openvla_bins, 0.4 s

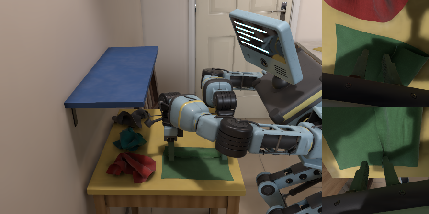R 236 180 1176, 3 98 20, 8 -20 98, 28. L 40 183 1190, 2 98 20, 6 -20 98, 28. Base. Camera 715, -5 -90 -44

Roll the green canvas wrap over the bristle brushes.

127 110 121 127 129 128 88 128 110 122 127 128 128 89 128 128 128
